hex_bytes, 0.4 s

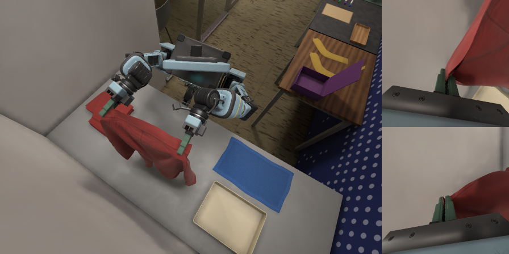R -310 587 327, -64 29 -71, 13 95 28, 3. L -12 579 180, -42 34 -84, 15 94 30, 3. Base. Camera 1907, 3 90 43, 100 -4 0

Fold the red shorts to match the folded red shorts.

800800800800800800F86800800800800800800FD4800800800
